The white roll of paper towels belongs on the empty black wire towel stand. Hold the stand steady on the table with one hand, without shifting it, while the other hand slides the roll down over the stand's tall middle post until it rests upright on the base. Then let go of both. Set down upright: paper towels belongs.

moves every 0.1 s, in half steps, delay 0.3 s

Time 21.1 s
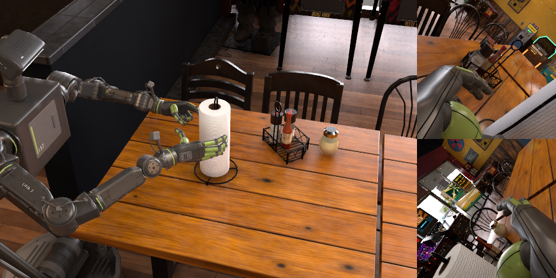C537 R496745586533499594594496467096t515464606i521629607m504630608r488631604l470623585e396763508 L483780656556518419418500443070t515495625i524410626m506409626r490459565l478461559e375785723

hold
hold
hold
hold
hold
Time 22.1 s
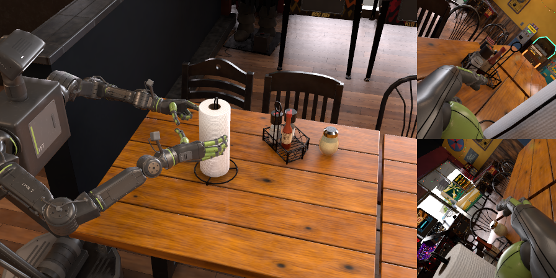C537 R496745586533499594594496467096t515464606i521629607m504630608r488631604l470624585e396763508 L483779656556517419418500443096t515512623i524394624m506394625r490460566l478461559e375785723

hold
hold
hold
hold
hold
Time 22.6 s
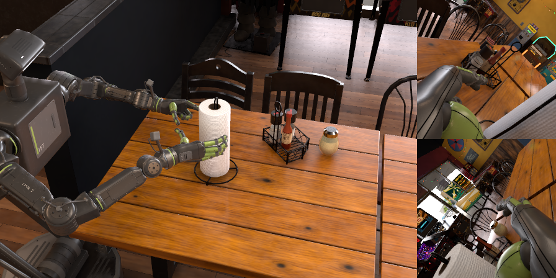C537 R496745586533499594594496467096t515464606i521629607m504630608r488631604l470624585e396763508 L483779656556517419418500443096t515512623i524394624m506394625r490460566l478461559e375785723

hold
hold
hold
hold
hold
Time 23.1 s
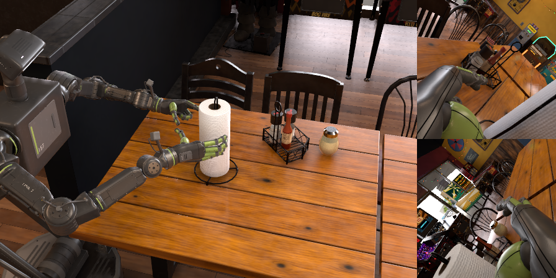C537 R496745586533499594594496467096t515464606i521629607m504630608r488631604l470624585e396763508 L483779656556517419418500443096t515512623i524394624m506394625r490460566l478461559e375785723

hold
hold
hold
hold
hold
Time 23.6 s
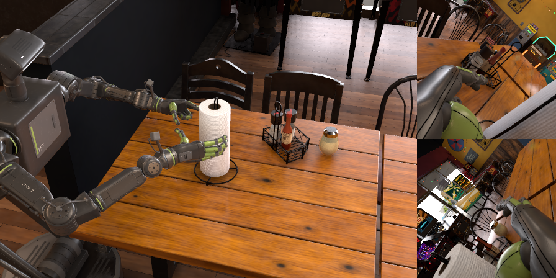C537 R496745586533499594594496467096t515464606i521629607m504630608r488631604l470624585e396763508 L483779656556517419418500443096t515512623i524394624m506394625r490460566l478461559e375785723

hold
hold
hold
hold
hold
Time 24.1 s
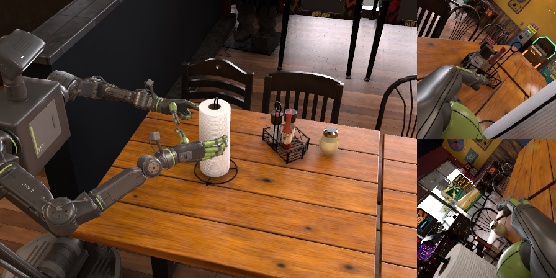C537 R496745586533499594594496467096t515464606i521629607m504630608r488631604l470624585e396763508 L483779656556517419418500443096t515512623i524394624m506394625r490460566l478461559e375785723

hold
hold
hold
hold
hold
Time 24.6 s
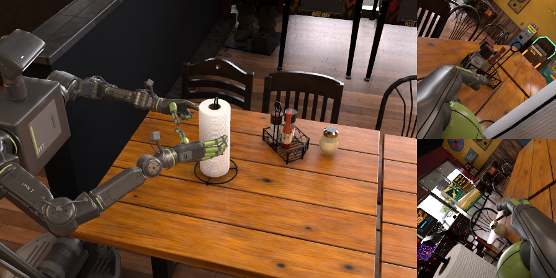C537 R496745586533499594594496467096t515464606i521629607m504630608r488631604l470624585e396763508 L483779656556517419418500443096t515512623i524394624m506394625r490460566l478461559e375785723

hold
hold
hold
hold
hold
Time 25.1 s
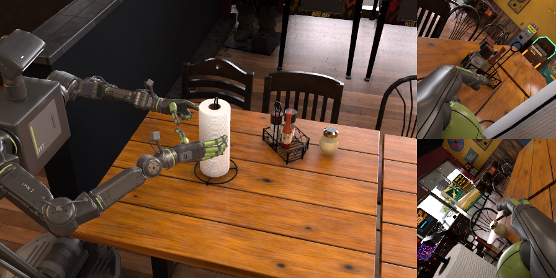C537 R496745586533499594594496467096t515464606i521629607m504630608r488631604l470624585e396763508 L483779656556517419418500443096t515512623i524394624m506394625r490460566l478461559e375785723

hold
hold
hold
hold
hold
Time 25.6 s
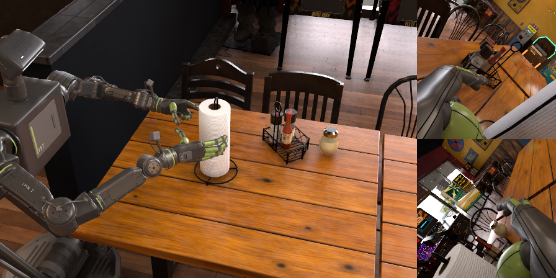C537 R496745586533499594594496467096t515464606i521629607m504630608r488631604l470624585e396763508 L483779656556517419418500443096t515512623i524394624m506394625r490460566l478461559e375785723

hold
hold
hold
hold
hold
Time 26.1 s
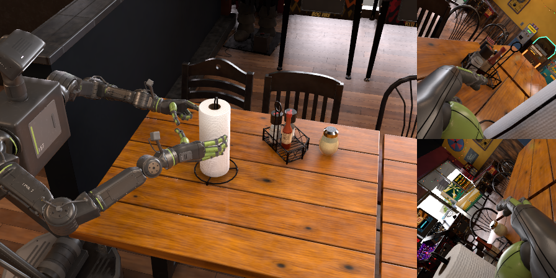C537 R496745586533499594594496467096t515464606i521629607m504630608r488631604l470624585e396763508 L483779656556517419418500443096t515512623i524394624m506394625r490460566l478461559e375785723

hold
hold
hold
hold
hold
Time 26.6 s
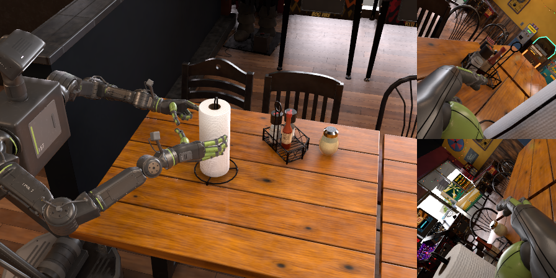C537 R496745586533499594594496467096t515464606i521629607m504630608r488631604l470624585e396763508 L483779656556517419418500443096t515512623i524394624m506394625r490460566l478461559e375785723

hold
hold
hold
hold
hold
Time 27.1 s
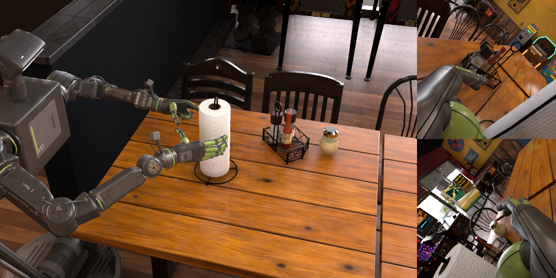C537 R496745586533499594594496467096t515464606i521629607m504630608r488631604l470624585e396763508 L483779656556517419418500443096t515512623i524394624m506394625r490460566l478461559e375785723

hold
hold
hold
hold
hold
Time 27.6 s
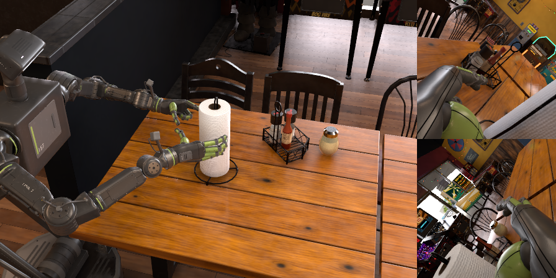C537 R496745586533499594594496467096t515464606i521629607m504630608r488631604l470624585e396763508 L483779656556517419418500443096t515512623i524394624m506394625r490460566l478461559e375785723

hold
hold
hold
hold
hold
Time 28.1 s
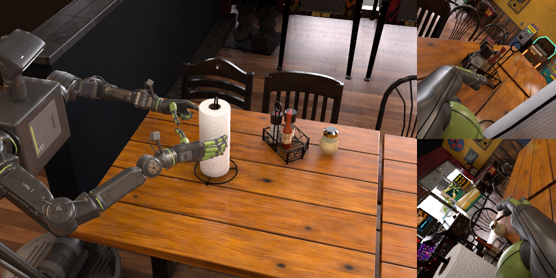C537 R496745586533499594594496467096t515464606i521629607m504630608r488631604l470624585e396763508 L483779656556517419418500443096t515512623i524394624m506394625r490460566l478461559e375785723

done
